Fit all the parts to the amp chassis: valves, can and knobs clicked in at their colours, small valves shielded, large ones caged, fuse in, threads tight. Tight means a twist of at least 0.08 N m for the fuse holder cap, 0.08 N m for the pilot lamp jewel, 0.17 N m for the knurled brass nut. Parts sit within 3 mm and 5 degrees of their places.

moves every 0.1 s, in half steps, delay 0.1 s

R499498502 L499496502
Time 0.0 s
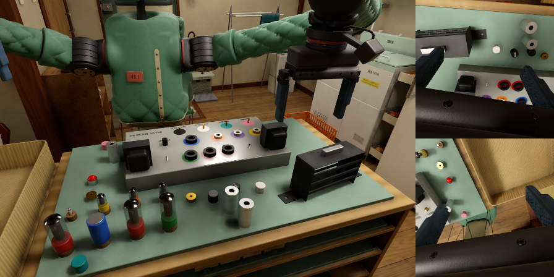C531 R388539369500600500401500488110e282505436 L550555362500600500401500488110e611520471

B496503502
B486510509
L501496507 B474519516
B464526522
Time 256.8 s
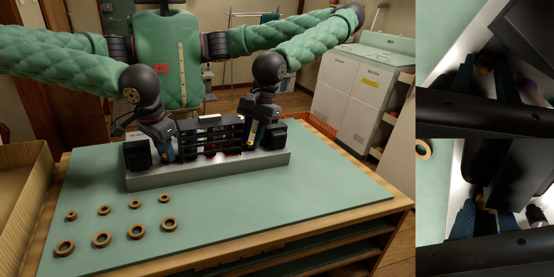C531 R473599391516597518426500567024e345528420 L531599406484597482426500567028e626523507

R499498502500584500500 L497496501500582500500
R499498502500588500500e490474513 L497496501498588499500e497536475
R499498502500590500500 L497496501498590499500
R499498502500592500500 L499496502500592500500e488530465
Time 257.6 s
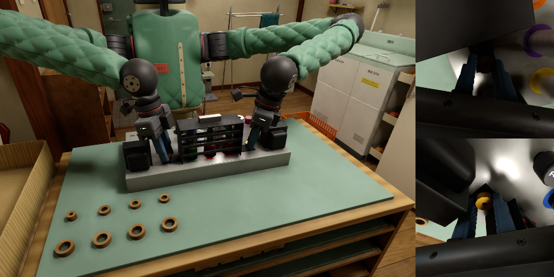C531 R473599390523597493530500595024e342514426 L531599406477597507530500595024e624532500

R499498504500416500500 L499496502499416502500
R499498502500410500500e509550478 L499496502500410500500e505482515
R499500502500412500500 L498498499500412500500
R499498502501412498500e524540477 L498496499500412500500e496476505
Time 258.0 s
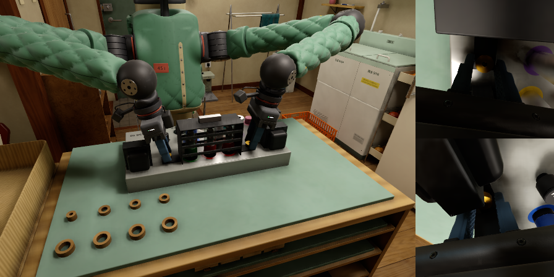C531 R474598391523597505480500598029e341521424 L531599407476597494480501598030e626529505

R497498501501412498500 L499498502500412500500
R497496503500422500485 L499496502499424502484e489474496
R499496504500486500500 L499498502500488500500
R501496503500552500500 L499496502500552500500
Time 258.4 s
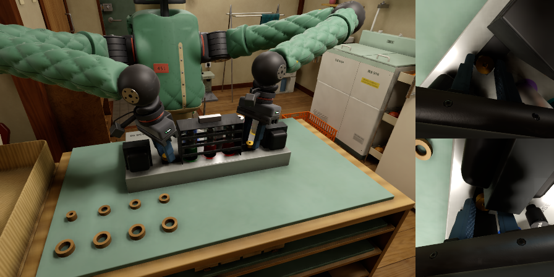C531 R473599391516597518426500567029e345528420 L531599406484597481426501567030e626523507

R500498500500584500500e488476513 L499498502500582500500e501538481
R499498502500590500500 L499498502500588500500
R499498502499590502500 L499498502500590500500e491532468
R499498502499588502500 L499498502500588500500
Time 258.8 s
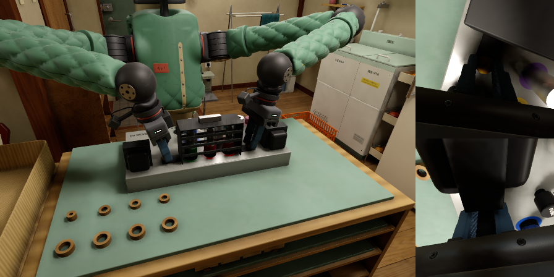C531 R473598391523597508468500595022e342522423 L531599406477597492468501595022e626528505

R499498502500588500500e513462510 L501498503501588498500e483526461
R499498502500576500510 L501498503498576499510
R499498504500514500507 L499498502498514499507e491508484
R500498504500446500500 L501498503500448500500
